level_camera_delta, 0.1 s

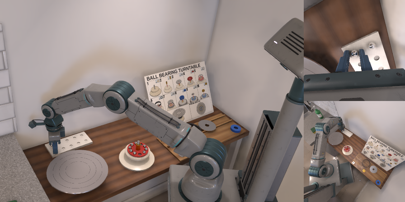R -332 1033 1135, -1 100 1, -27 -1 96, 23. Base. Camera 1060, 6 54 84, 99 -10 0

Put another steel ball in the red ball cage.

R500500500500500500490 B500500500
